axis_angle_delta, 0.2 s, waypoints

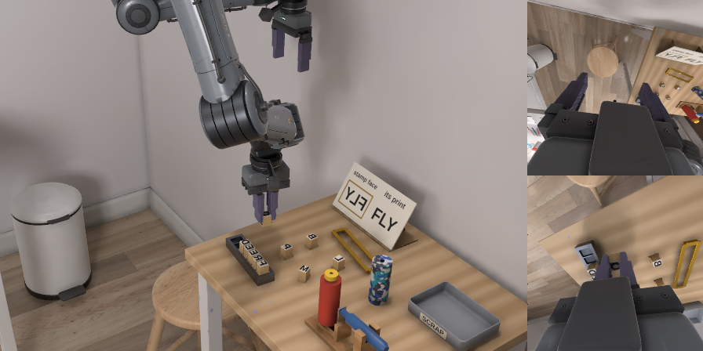R 270 -188 879, 0 0 -100, 98 -21 0, 19. L 493 40 1121, 0 0 -100, 0 -100 0, 94. Base. Camera -494 -1311 1789, 48 71 -51, 83 -55 1

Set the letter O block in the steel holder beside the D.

right position: -5.2 0.1 0.0; rotation: 0.00 0.00 1.00 5.0; gripper: 1.3
left position: 0.0 0.0 0.0; rotation: 0.56 -0.82 0.14 0.1
base: 0.0 0.0 0.0
